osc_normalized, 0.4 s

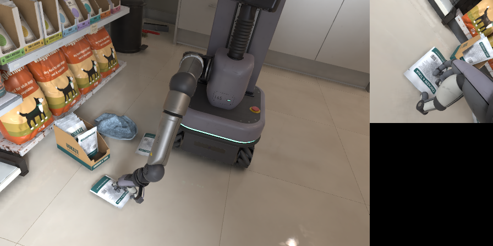R 524 -252 17, 0 0 -100, -15 -99 0, 27, tips 13 12 91, 13 67 92, 6 36 63, -8 34 56. Camera 1085 -10 829, -80 -11 -59, -24 96 16

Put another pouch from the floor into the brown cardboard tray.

[0.011, -0.011, -0.088, -0.002, -0.011, -0.033, 0.31, 0.000, 0.000, 0.000, 0.000, 0.000, 0.000, 0.000, 0.000, 0.000, 0.000, 0.000, 0.000]
